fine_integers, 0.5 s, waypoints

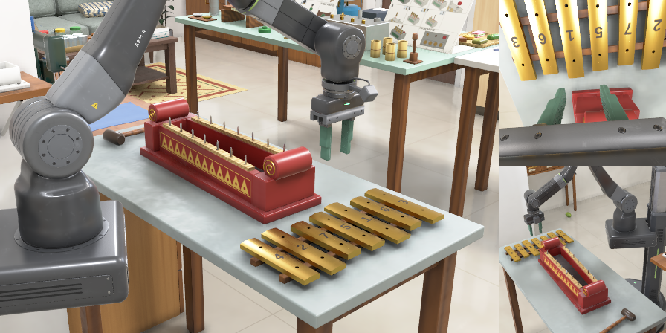R 613 127 941, 0 1 -100, -88 -47 0, 48. Base. Camera 187 -1141 1441, 18 91 -37, 98 -19 -1
61348,12666,94118,-26909,16129,94,4818,0,0,0

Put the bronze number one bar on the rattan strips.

66377,7102,86618,-27105,15955,43,5118,12,-28,0
